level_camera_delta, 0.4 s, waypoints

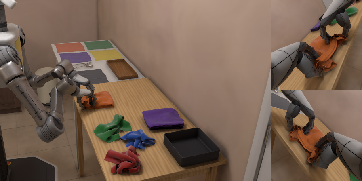R -267 946 1689, 14 98 12, 74 -18 64, 41, tips 14 23 134, 25 79 135, 7 80 135, -11 80 132. L -294 946 1816, 17 98 -4, -96 17 23, 42, tips 14 -22 134, 25 -80 135, 7 -80 135, -12 -80 131. Base. Camera 1747, 2 44 90, 100 -4 0

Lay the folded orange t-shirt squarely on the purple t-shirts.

R501503501500500500491t501508499i500495500m500497500r500495500 L501503500500500500492t500492499i499504499m500502500r500505500 B500500500
